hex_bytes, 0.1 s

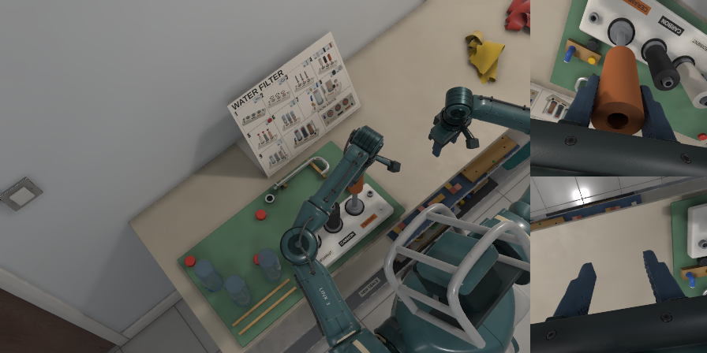R 327 1330 769, 0 100 0, -78 0 -62, 54. L 73 1318 685, -12 99 8, -60 -1 -80, 43. Base. Camera 2393, -12 88 47, 99 13 0

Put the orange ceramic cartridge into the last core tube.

80080080080080080081B81C8018C9800800800B3B800800800
